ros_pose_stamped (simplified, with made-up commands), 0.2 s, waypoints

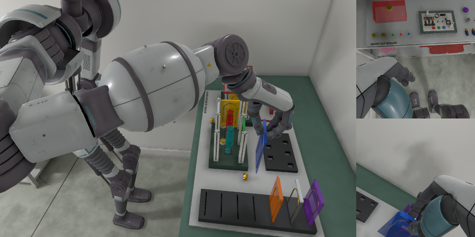R 720 -333 1174, 3 1 -100, 100 -3 3, 3, tips 22 45 153, 34 69 154, 9 68 155. L 233 135 786, -56 -50 -66, -69 -16 71, 119, tips 21 14 152, 30 -130 154, 6 -130 154. Base. Camera 600 -828 1635, -17 74 -65, 98 16 -7
right_pose: {position: {x: 0.7199, y: -0.3328, z: 1.1739}, orientation: {x: 0.717, y: 0.697, z: 0.013, w: 0.008}}
right_gripper: {position: 0.0025}
right_thumb: {thumb_x: 0.0219, thumb_y: 0.0454, thumb_z: 0.1534}
right_index: {index_x: 0.0335, index_y: 0.0686, index_z: 0.1544}
right_middle: {middle_x: 0.0092, middle_y: 0.0680, middle_z: 0.1553}
left_pose: {position: {x: 0.2327, y: 0.1352, z: 0.7863}, orientation: {x: 0.754, y: -0.511, z: -0.099, w: 0.401}}
left_gripper: {position: 0.1190}
left_thumb: {thumb_x: 0.0214, thumb_y: 0.0135, thumb_z: 0.1519}
left_index: {index_x: 0.0299, index_y: -0.1296, index_z: 0.1536}
left_middle: {middle_x: 0.0058, middle_y: -0.1301, middle_z: 0.1545}
base: {forward: 0.0000, left: 0.0000, turn_left: 0.000}

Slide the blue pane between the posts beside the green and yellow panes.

right_pose: {position: {x: 0.7136, y: -0.2796, z: 1.1859}, orientation: {x: 0.717, y: 0.697, z: 0.009, w: 0.011}}
right_gripper: {position: 0.0000}
right_thumb: {thumb_x: 0.0229, thumb_y: 0.0624, thumb_z: 0.1475}
right_index: {index_x: 0.0318, index_y: 0.0600, index_z: 0.1510}
right_middle: {middle_x: 0.0078, middle_y: 0.0588, middle_z: 0.1515}
left_pose: {position: {x: 0.2328, y: 0.1356, z: 0.7861}, orientation: {x: 0.754, y: -0.511, z: -0.098, w: 0.402}}
base: {forward: 0.0000, left: -0.0001, turn_left: 0.000}
